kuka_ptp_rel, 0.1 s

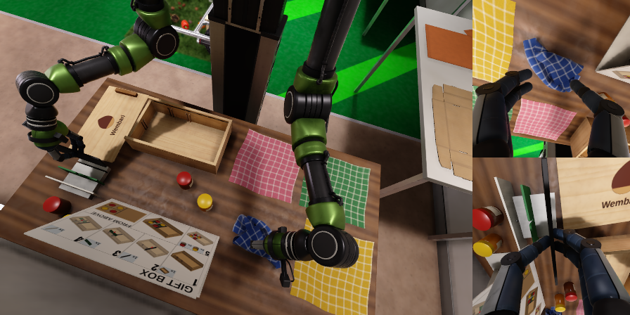R joints 27 -4 102 20 -63 148, 471 -384 145, 0 -1 -100, -100 -3 0, 0, tips 0 -7 144, 12 8 147, -12 8 147. L joints 20 11 86 40 -99 90, 528 310 154, 0 0 -100, 26 -97 0, 59, tips 0 39 145, 12 -37 146, -12 -37 146. Torso joints 790. Base. Camera 596 177 813, -41 -8 -91, -34 94 7

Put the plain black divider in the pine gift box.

R: PTP_REL {A1 -0.64, A2 -1.05, A3 1.49, A4 1.28, A5 -1.40, A6 -2.53}
L: GRIP(59.5)
